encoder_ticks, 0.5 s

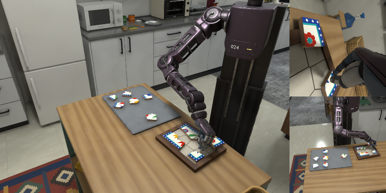R joints 41 32 -73 95 37 -37 -26, 493 9 50, 48 -7 -88, 14 99 0, 0, tips 12 32 105, 13 47 106, 5 36 63, -8 34 55, -17 33 50. Torso joints 776. Base. Camera 1174 198 683, -71 -49 -50, -56 83 -2
2518,2409,1213,3126,2471,1626,1755,0,12,32,105,13,47,106,5,36,63,-8,34,55,-17,33,50,776,0,0,2048

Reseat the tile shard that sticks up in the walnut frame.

2504,2395,1203,3079,2467,1665,1741,0,12,32,105,14,47,106,5,36,63,-8,34,55,-17,33,50,776,0,0,2048
